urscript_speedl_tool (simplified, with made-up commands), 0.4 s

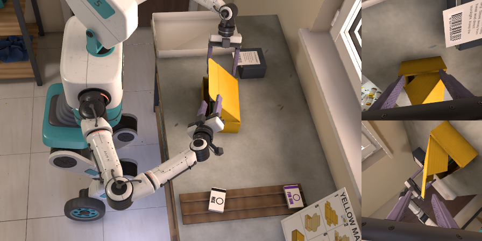R 218 1388 1013, 22 23 95, -75 67 1, 56. L 283 1511 1263, -1 89 -45, 100 0 -2, 96. Base. Camera 1613, 6 83 55, 100 -7 0

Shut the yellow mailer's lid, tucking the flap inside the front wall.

right: speedl(in_tool([0.003, 0.016, 0.103, 0.08, 0.00, -0.25]), a=5)
right: rq_move(255)
left: speedl(in_tool([0.039, 0.007, 0.075, 0.00, 0.00, 0.00]), a=5)
left: rq_move(64)
set_base([0.000, 0.000, 0.000])
